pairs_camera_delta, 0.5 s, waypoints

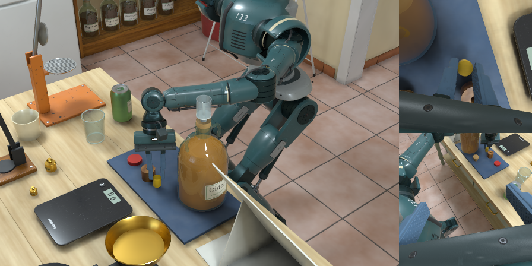R -42 -579 1759, 10 95 -31, -96 2 -27, 110. L -118 114 1503, 4 97 24, -100 6 -8, 21. Base. Camera 1054, 1 -80 -60

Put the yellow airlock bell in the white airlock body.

R: position x=+0 y=+0 z=+0 | L: position x=-2 y=-162 z=-120 rotation rx=+0.1 ry=+12.2 rz=+9.5 grip=-21 | base forward=+0 left=+0 turn_left=+0.0
